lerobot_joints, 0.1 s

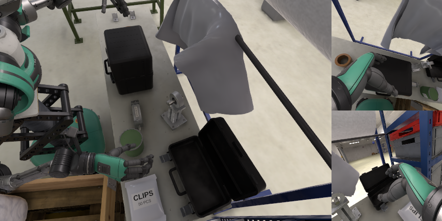R joints -26 34 61 131 49 -39 64, 443 -526 251, 84 22 -49, 43 -83 36, 69, tips 15 5 125, 21 89 126, 4 89 125, -12 90 122, -27 92 108. L joints 89 43 -40 109 80 -92 96, 536 78 359, -7 -75 -66, -88 -27 39, 96, tips 15 12 123, 21 -106 124, 4 -106 125, -13 -107 122, -28 -104 102. Torso joints 154. Camera 432 -713 807, 22 47 -86, 93 -38 4
{"right_j1.pos": -25.7, "right_j2.pos": 33.7, "right_j3.pos": 61.1, "right_j4.pos": 131.2, "right_j5.pos": 49.1, "right_j6.pos": -38.5, "right_j7.pos": 63.7, "right_grip.pos": 72, "right_thumb_x.pos": 15.0, "right_thumb_y.pos": 4.6, "right_thumb_z.pos": 124.8, "right_index_x.pos": 21.0, "right_index_y.pos": 88.6, "right_index_z.pos": 125.7, "right_middle_x.pos": 4.1, "right_middle_y.pos": 89.3, "right_middle_z.pos": 125.4, "right_ring_x.pos": -12.4, "right_ring_y.pos": 90.2, "right_ring_z.pos": 121.7, "right_little_x.pos": -27.2, "right_little_y.pos": 91.9, "right_little_z.pos": 108.2, "left_j1.pos": 88.8, "left_j2.pos": 43.2, "left_j3.pos": -39.8, "left_j4.pos": 108.6, "left_j5.pos": 79.6, "left_j6.pos": -92.1, "left_j7.pos": 96.3, "left_grip.pos": 100, "left_thumb_x.pos": 15.0, "left_thumb_y.pos": 12.0, "left_thumb_z.pos": 123.1, "left_index_x.pos": 21.1, "left_index_y.pos": -105.6, "left_index_z.pos": 124.2, "left_middle_x.pos": 4.0, "left_middle_y.pos": -106.2, "left_middle_z.pos": 125.3, "left_ring_x.pos": -12.6, "left_ring_y.pos": -106.9, "left_ring_z.pos": 121.5, "left_little_x.pos": -28.1, "left_little_y.pos": -104.4, "left_little_z.pos": 102.2, "t1.pos": 154.3}

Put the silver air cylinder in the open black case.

{"right_j1.pos": -20.9, "right_j2.pos": 32.3, "right_j3.pos": 49.2, "right_j4.pos": 132.4, "right_j5.pos": 33.4, "right_j6.pos": -36.9, "right_j7.pos": 64.8, "right_grip.pos": 73, "right_thumb_x.pos": 15.1, "right_thumb_y.pos": 3.9, "right_thumb_z.pos": 124.0, "right_index_x.pos": 20.9, "right_index_y.pos": 88.9, "right_index_z.pos": 125.7, "right_middle_x.pos": 4.0, "right_middle_y.pos": 89.1, "right_middle_z.pos": 125.4, "right_ring_x.pos": -12.5, "right_ring_y.pos": 90.0, "right_ring_z.pos": 121.7, "right_little_x.pos": -27.1, "right_little_y.pos": 92.4, "right_little_z.pos": 107.9, "left_j1.pos": 88.8, "left_j2.pos": 43.2, "left_j3.pos": -39.8, "left_j4.pos": 108.6, "left_j5.pos": 79.6, "left_j6.pos": -92.1, "left_j7.pos": 96.2, "left_grip.pos": 100, "left_thumb_x.pos": 15.0, "left_thumb_y.pos": 12.0, "left_thumb_z.pos": 123.1, "left_index_x.pos": 21.1, "left_index_y.pos": -105.6, "left_index_z.pos": 124.2, "left_middle_x.pos": 4.0, "left_middle_y.pos": -106.2, "left_middle_z.pos": 125.3, "left_ring_x.pos": -12.6, "left_ring_y.pos": -106.9, "left_ring_z.pos": 121.5, "left_little_x.pos": -28.1, "left_little_y.pos": -104.4, "left_little_z.pos": 102.2, "t1.pos": 154.3}
